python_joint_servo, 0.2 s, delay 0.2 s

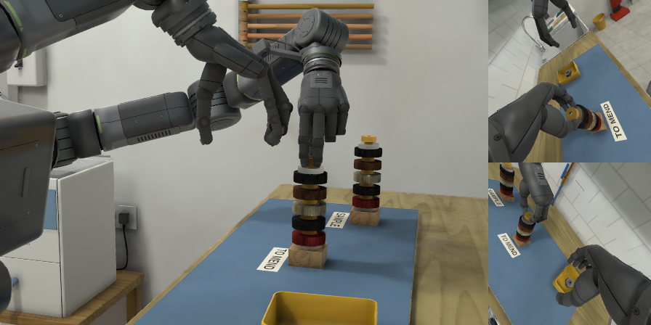R joints 135 35 -89 89 98 -80 35, 539 -102 1120, 0 0 -100, 92 40 0, 67, tips 15 5 124, 21 87 125, 4 88 125, -12 88 122, -27 90 109. L joints 113 28 -70 60 113 -89 -39, 595 120 1058, 0 0 -100, -19 98 0, 22, tips 15 -27 124, 25 -65 125, 5 -65 126, -10 -43 56, -22 -42 51. Torso joints 173. Camera 766 -897 1233, -26 95 -18, 96 27 1
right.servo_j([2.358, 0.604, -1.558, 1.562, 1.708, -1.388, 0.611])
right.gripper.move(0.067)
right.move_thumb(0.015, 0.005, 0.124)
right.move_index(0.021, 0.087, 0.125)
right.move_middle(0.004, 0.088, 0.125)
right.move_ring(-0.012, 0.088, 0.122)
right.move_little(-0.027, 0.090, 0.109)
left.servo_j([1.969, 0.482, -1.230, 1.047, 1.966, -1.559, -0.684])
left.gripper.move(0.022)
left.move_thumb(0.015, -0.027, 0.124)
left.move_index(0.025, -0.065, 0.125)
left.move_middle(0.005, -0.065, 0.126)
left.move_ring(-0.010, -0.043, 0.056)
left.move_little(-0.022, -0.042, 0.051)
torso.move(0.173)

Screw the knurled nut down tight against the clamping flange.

right.move_index(0.021, 0.088, 0.125)
left.servo_j([2.014, 0.593, -1.310, 1.332, 1.747, -1.373, -0.068])
left.gripper.move(0.030)
left.move_thumb(0.015, -0.023, 0.124)
left.move_index(0.024, -0.070, 0.125)
left.move_middle(0.005, -0.070, 0.126)
left.move_ring(-0.010, -0.042, 0.057)
left.move_little(-0.022, -0.041, 0.052)
